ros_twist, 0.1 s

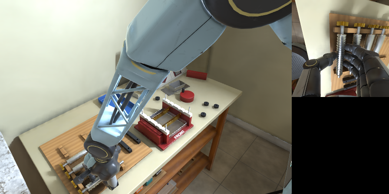R 662 361 44, 28 -5 -96, 94 -16 29, 19, tips 0 -22 175, 30 21 178, 0 20 178, -30 20 178. Base. Camera 274 586 697, 50 -64 -59, -80 -60 -3

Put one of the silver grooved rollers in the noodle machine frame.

twist: {linear: {x: -0.001, y: 0.001, z: 0.081}, angular: {x: 0.00, y: 0.00, z: 0.00}}
gripper: {position: 0.004}
thumb: {thumb_x: 0.000, thumb_y: 0.000, thumb_z: 0.000}
index: {index_x: 0.000, index_y: 0.000, index_z: 0.000}
middle: {middle_x: 0.000, middle_y: 0.000, middle_z: 0.000}
ring: {ring_x: 0.000, ring_y: 0.000, ring_z: 0.000}
cmd_vel: {linear: {x: 0.000, y: 0.000}, angular: {z: 0.00}}
